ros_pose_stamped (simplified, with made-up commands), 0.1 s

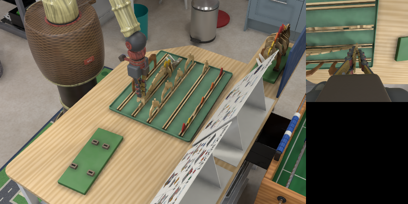R 583 7 96, 0 0 -100, 28 -96 0, 5. Base. Camera 1472 -710 1171, -53 47 -71, 69 72 -3
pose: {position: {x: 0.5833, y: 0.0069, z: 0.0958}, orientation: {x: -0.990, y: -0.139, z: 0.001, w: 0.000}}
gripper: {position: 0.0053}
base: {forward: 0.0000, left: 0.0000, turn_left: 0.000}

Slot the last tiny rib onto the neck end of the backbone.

pose: {position: {x: 0.5824, y: 0.0069, z: 0.0902}, orientation: {x: -0.990, y: -0.139, z: 0.001, w: 0.000}}
gripper: {position: 0.0000}
base: {forward: 0.0000, left: 0.0002, turn_left: 0.000}
